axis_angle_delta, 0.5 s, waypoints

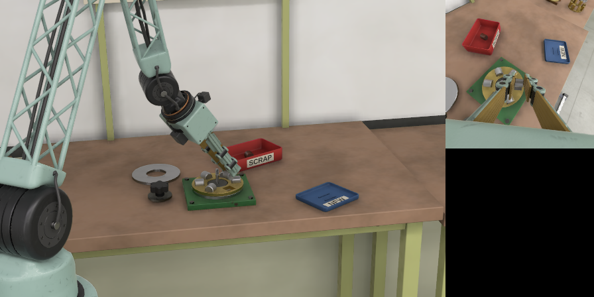R 743 -31 103, 55 -24 -80, -39 -92 0, 24. Base. Camera -859 -988 871, 80 48 -36, 51 -86 -3

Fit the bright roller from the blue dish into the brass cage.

position: 0.0 0.0 -2.6; rotation: 0.00 -0.02 1.00 1.5; gripper: 1.7
base: 0.0 0.0 0.0
